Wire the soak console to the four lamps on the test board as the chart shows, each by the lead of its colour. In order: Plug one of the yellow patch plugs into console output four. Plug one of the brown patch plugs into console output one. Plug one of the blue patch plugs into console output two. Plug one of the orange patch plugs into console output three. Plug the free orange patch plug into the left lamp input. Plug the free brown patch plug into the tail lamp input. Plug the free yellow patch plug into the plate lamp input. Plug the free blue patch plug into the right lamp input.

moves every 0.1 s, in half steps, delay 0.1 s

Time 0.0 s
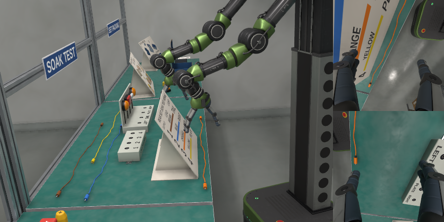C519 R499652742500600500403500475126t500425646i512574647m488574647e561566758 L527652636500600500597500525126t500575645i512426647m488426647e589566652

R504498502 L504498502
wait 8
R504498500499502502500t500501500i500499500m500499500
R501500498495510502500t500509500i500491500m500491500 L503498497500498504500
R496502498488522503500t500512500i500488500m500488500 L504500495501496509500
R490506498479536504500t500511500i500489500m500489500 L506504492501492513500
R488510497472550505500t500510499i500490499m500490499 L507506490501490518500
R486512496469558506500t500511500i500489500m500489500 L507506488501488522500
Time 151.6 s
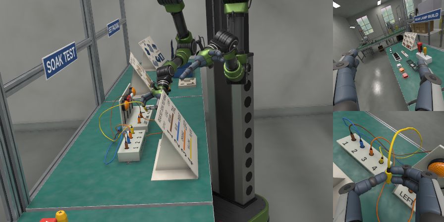C519 R463652710426555463442473577005t500489627i512512630m488511630e526591821 L524569561476507403413543524126t500575645i512426647m488426647e575607678

R556526630475494522500t500508497i500488491m500487490
R546522639475496522500
R536518646477498523500t500510496i500487491
R527514648475498522500t500513493i500486490m500485489e478432569 Le500500500
R518514649475502522500t500515492i500485489m500484488
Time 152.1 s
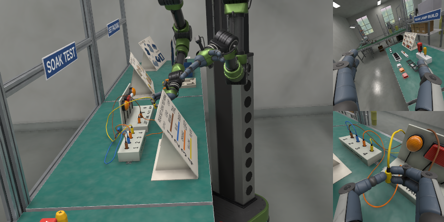C519 R472656735420538453443477579006t500488629i512511630m488511630e523577838 L524569561476507403413543524126t500575645i512426647m488426647e575608678

R502512649475510522500t500516490i500484488m500483487
R482518651476522520500t500513492i500485489m500484488
R457520638481536518500t500515491i500484488m500483487
R436524616486548513500
R423528580491556507500
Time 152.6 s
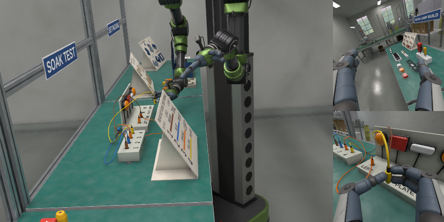C519 R468660768409518462459484590005t500489628i512512630m488511630e517570845 L525569561476507403413543524126t500575645i512426647m488426647e575607678

R419532548495558502500
R427536524497554497500
R439536507498550495500
R454532496499542493500
R469526491500534494500
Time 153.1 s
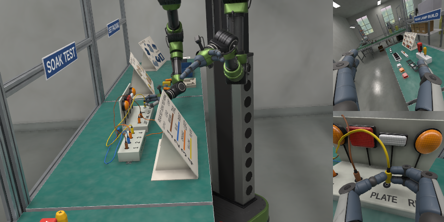C519 R452667776402518497494487599005t500489628i512512630m488511630e508579838 L524569561476507403413543524126t500575645i512426647m488426647e575607678

R482518492500522496500
R493510495t500513494i500485489m500484488
Rt500509497i500487491m500486490
R501500498500502500500t500508497i500488491m500487490
R501500498t500509496
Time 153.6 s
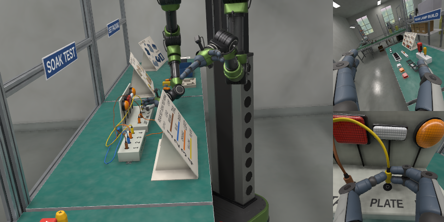C519 R450669775402520506504487599006t500488629i512511630m488511630e506582835 L524569561476507403413543524126t500575645i512426647m488426647e575607678

hold
hold
R502502501497500497500
R502506501493500495500
R502510501
R500516500
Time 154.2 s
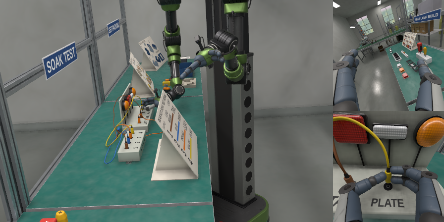C519 R450670775403522506504489599006t500488629i512511630m488511630e505583835 L524569561476507403413543524126t500575645i512426647m488426647e575607678

R501516498
R501516498
R503516499
R502516501t500511494m500486490
R502520501t500513493i500486490m500485489
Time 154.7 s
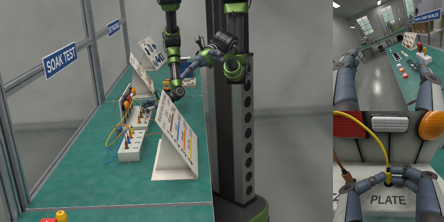C519 R450673775403522506504489599006t500488629i512511630m488511630e505584833 L524569561476507403413543524126t500575645i512426647m488426647e575607678

R500522500t500515492i500485489m500483488
R500520500t500515491i500484488m500483487
R500520500t500518485i500486491m500484490
hold
hold
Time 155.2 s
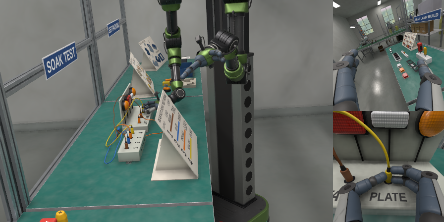C519 R451674775402521506504489599005t500489628i512512629m488511630e505586831 L525569561476507403413543524126t500575645i512426647m488426647e575607678

hold
Rt500515489i500484492
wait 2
R497506501
R497496501
hold
R497496501
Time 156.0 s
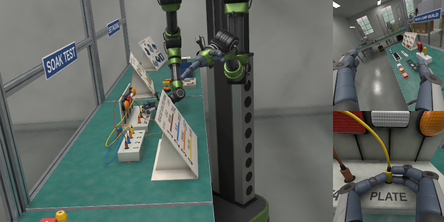C519 R451675775403523506504489599004t500490626i512513629m488512631e505585832 L525569561476507403413543524126t500575645i512426647m488426647e575607678

hold
hold
Rt500512492i500488494m500487493
Rt500504498i500496498m500495498
Rt500499500i500501500m500501500
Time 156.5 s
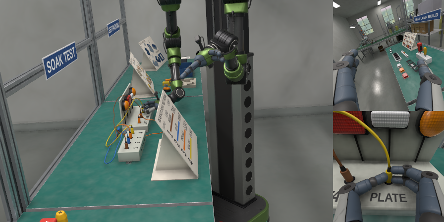C519 R450674775403523506504489599005t500490626i512513630m488512631e505585832 L524569561476507403413543524126t500575645i512426647m488426647e575607678

Rt500498500i500502500m500502500
Rt500497500i500503500m500504500
Rt500496500i500504500m500504500
Rt500492502i500506500m500507500
Rm500505499
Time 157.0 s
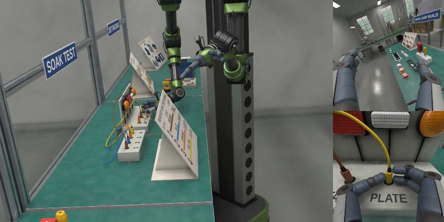C519 R450674775403523506504489599015t500485627i512517630m488517631e505585832 L524569561476507403413543524126t500575645i512426647m488426647e575607678

Rt500495502i500502500
Rt500498502m500501500
hold
hold
R511496500t500491500i500509500m500509500
R522494499498500499500t500482506i500517507m500517506
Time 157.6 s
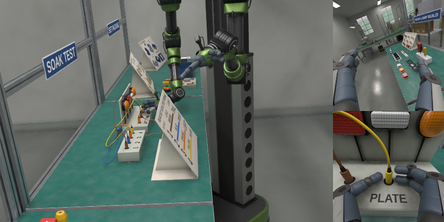C519 R450674775403522506504489599023t500480629i512520630m488520631e505585832 L524569561476507403413543524126t500575645i512426647m488426647e575607678

R538490498t500479515i500523516m500522515
R546486498t500484514i500516514m500515514
R554486497
R554486495t500494503i500504503m500504503
R550480480502498490500
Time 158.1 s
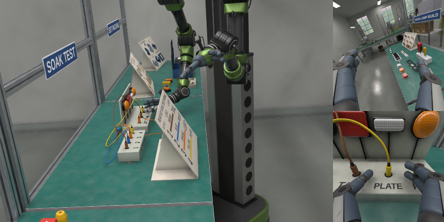C519 R458672775403523506504490599069t500456644i512543645m488542646e528583830 L524569561476507403413543524126t500575645i512426647m488426647e575607678

R539472464503496477500t500498501
R521462450506494466500
R503454442506494459500
R490450437507496457500
R480450433505496457500
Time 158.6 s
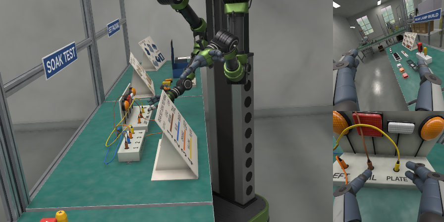C519 R464665765410543505499486599074t500454646i512546647m488545646e554575822 L525569561476507403413543524126t500575645i512426647m488426647e575607678

R474452433507498457500
R470454433506498459500
R468452437506500459500
R467450438506500459500
R469446444506502459500
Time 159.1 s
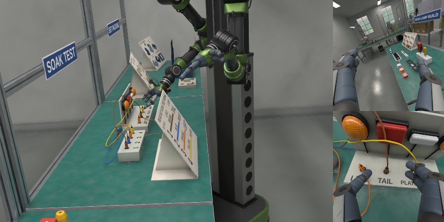C519 R458655751427568508494482598074t500454646i512546647m488545646e558579814 L525569561476507403413543524126t500575645i512426647m488426647e575607678

R471442446506502461500
R471436451506504461500
R470432453505504463500
R468426456503506462500
R462422460502508464500
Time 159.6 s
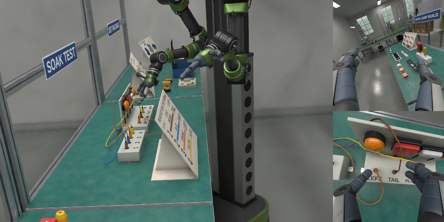C519 R452642740448585512491481598074t500454646i512546647m488545646e548591803 L524569561476507403413543524126t500575645i512426647m488426647e575607678

R450418468502510464500
R433418478502514464500
R404424496502520464500
R377434518502524464500
R358460542502528464500
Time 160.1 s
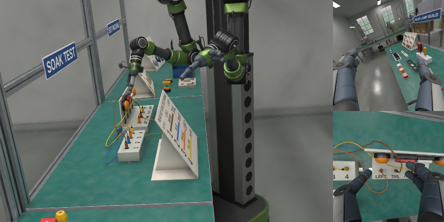C519 R436626736473595517498481598074t500454646i512546647m488545646e521606778 L525569561476507403413543524126t500575645i512426647m488426647e575607678

R353492560502528464500
R366536571503526462500
R386572576506522461500
R420610566507518457500
R449636550507512453500
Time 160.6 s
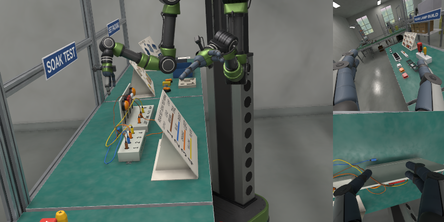C519 R412632748501598522509478597074t500454646i512546647m488545646e493607768 L524569561476507403413543524126t500575645i512426647m488426647e575607678

R480650522506504450500
R500650496503500451500
R515634474502496455500
R521614461499494461500
R523584460498494469500
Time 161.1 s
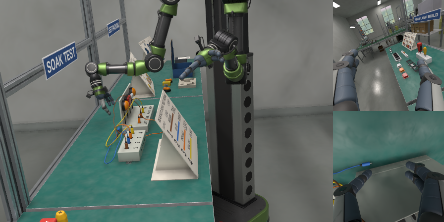C519 R409661750536590525502472596074t500454646i512546647m488545646e476603766 L524569561476507403413543524126t500575645i512426647m488426647e575607678

R523558466497496477500
R516532478
hold
hold
hold
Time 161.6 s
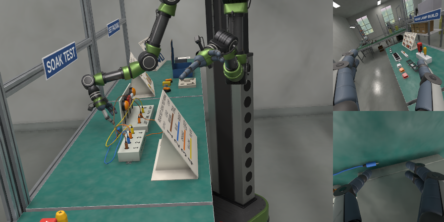C519 R412671744547585525497474596074t500454646i512546647m488545646e468600764 L524569561476507403413543524126t500575645i512426647m488426647e575607678

hold
R522510500
R544522499
R561530500
R562532498
R546534500
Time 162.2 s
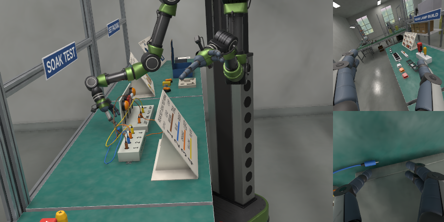C519 R417674744547585525497474596074t500454646i512546647m488545646e473602764 L524569561476507403413543524126t500575645i512426647m488426647e575607678

R524538499
R508532501
R499524502
R486512503
R474504506
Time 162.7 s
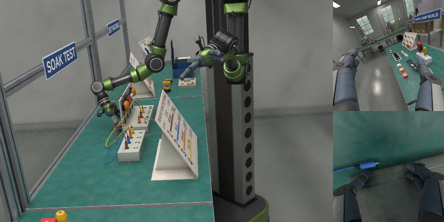C519 R423681744547585525497474596074t500454646i512546647m488545646e477603765 L524569561476507403413543524126t500575645i512426647m488426647e575607678

R462504508t500499500
R456504507502500501500t500498500
R453504508
R451504508
R453504508t500497500
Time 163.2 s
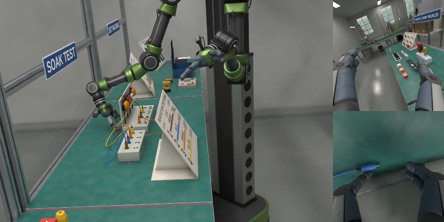C519 R415681745547585524496475597073t500455645i512546647m488545646e466599763 L524569561476507403413543524126t500575645i512426647m488426647e575607678

R458500508
R471490507
R488474503t500497501
R497448503
R499430502t500500501
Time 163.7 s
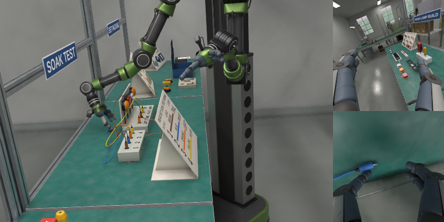C519 R408679746547585525496474596076t500452646i512546647m488545646e462597763 L524569561476507403413543524126t500575645i512426647m488426647e575607678

R499440502t500502500
R501466503
hold
hold
hold
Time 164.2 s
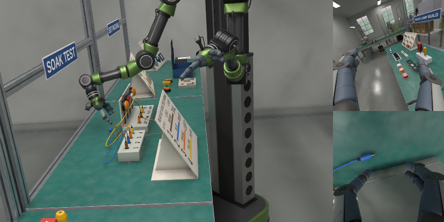C519 R408671746546585525496474596075t500453646i512546647m488545646e464598763 L524569561476507403413543524126t500575645i512426647m488426647e575607678

hold
hold
R502498501
R500498500500498500500t500502499i500497498m500496497
R500500494501490503500t500511487i500488486m500488485
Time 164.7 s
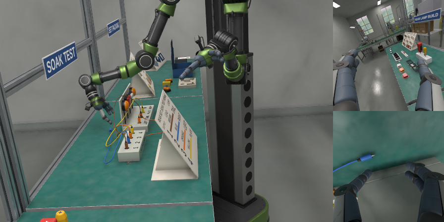C519 R408671746547585525496474596075t500453646i512546647m488545646e464598763 L524569561476507403413543524126t500575645i512426647m488426647e575607678

R497500486500478506500t500512486i500487485m500488485
R497502477500460511500t500511486i500489487m500490488
R494502467499446513500t500511493i500490495m500490496
R494502463500436515500t500511497i500490498m500490499
R493502460500432515500t500510499i500494500m500495500
